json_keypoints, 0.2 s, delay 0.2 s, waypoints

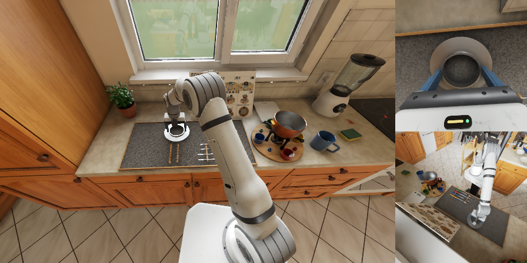R 569 366 33, 0 0 -100, 18 -98 0, 95. Base. Camera 1 161 687, 66 9 -75, 13 -99 0
{"arm": {"points": [569.3, 366.2, 153.2, 559.2, 423.1, 33.3, 579.8, 309.7, 33.2]}, "base": [0.0, 0.0, 0.000]}

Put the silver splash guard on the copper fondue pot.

{"arm": {"points": [569.3, 363.5, 179.6, 560.7, 416.1, 59.8, 579.3, 312.0, 59.4]}, "base": [0.1, 0.0, 0.000]}
